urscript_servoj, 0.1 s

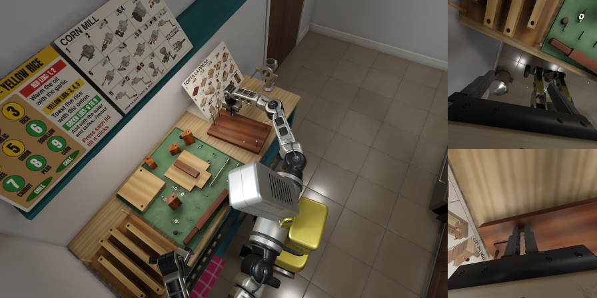R joints 92 59 -108 49 -78 79 -98, 493 -545 43, 0 0 -100, -100 6 0, 10. L joints 122 81 -97 125 -71 107 46, 310 329 216, 0 0 -100, 0 -100 0, 110. Torso joints 398. Base. Camera 45 290 1279, 28 -41 -87, -91 -41 -9
servoj([1.6137, 1.0305, -1.8868, 0.8469, -1.3676, 1.3774, -1.7161]) # right
rq_move(231) # right
servoj([2.1211, 1.4107, -1.6892, 2.1747, -1.2470, 1.8706, 0.8077]) # left
rq_move(0) # left
set_torso([0.398])
set_base([0.000, 0.000, 0.0000])

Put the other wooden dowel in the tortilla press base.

servoj([1.6119, 1.0344, -1.8879, 0.8558, -1.3680, 1.3730, -1.7114]) # right
rq_move(189) # right
